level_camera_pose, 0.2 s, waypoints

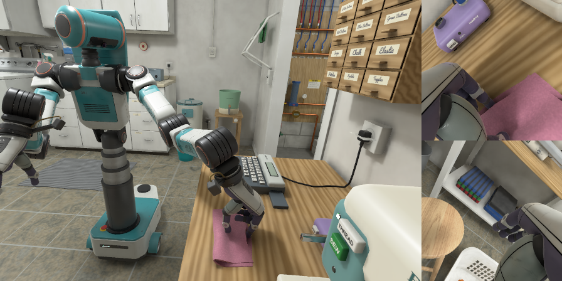R -458 312 431, 0 100 0, -6 0 -100, 93, tips 15 -10 122, 21 103 119, 4 105 123, -13 105 119, -28 101 98. L 83 382 405, -20 98 2, -98 -20 5, 17, tips 14 -22 122, 14 -72 123, 6 -37 87, -9 -31 78, -18 -32 70. Camera 402, 1 35 94, 100 -4 0
R386578358500600500494500400093t500500500i500500500m500500500r500500500l500500500 L521596351480598502402480505017t500500500i500500500m500500500r500500500l500500500

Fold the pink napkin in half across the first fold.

L522595351480598502402480505028t501506500i500494500r500500499
